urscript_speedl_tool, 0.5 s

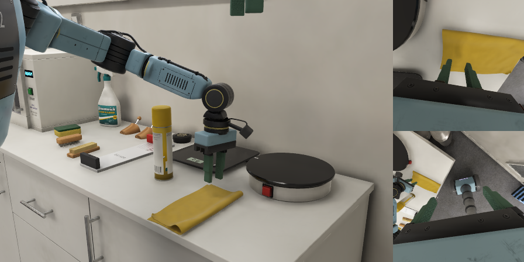R 65 -27 517, 0 100 0, 6 0 -100, 110. L 41 377 897, -6 100 -5, -71 -8 -70, 32. Camera 432, 0 27 96, 100 1 0

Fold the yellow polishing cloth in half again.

speedl(in_tool([0.000, 0.000, 0.000, 0.00, 0.00, 0.00]), a=5) # right
rq_move(0) # right
speedl(in_tool([0.007, -0.079, 0.043, 0.00, 0.02, -0.24]), a=5) # left
rq_move(181) # left
